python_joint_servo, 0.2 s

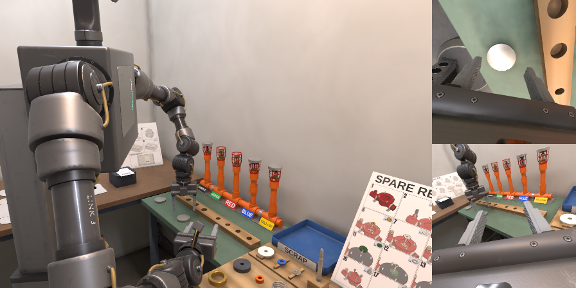R joints 9 36 -67 103 -2 18 -159, 333 -3 186, 31 95 0, 95 -31 0, 66. L joints 62 62 -124 109 -34 -29 -146, 281 421 46, 0 0 -100, 100 -4 0, 76. Torso joints 902. Base. Camera 268 -837 668, 12 96 -25, 99 -12 1
right.servo_j([0.160, 0.622, -1.178, 1.804, -0.028, 0.312, -2.772])
right.gripper.move(0.066)
left.servo_j([1.074, 1.078, -2.172, 1.906, -0.596, -0.514, -2.546])
left.gripper.move(0.076)
torso.move(0.902)
base.move(0.000, 0.000, 0.000)

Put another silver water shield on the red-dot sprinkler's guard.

right.servo_j([0.160, 0.622, -1.177, 1.803, -0.027, 0.313, -2.771])
left.servo_j([1.041, 1.066, -2.174, 1.882, -0.562, -0.521, -2.557])
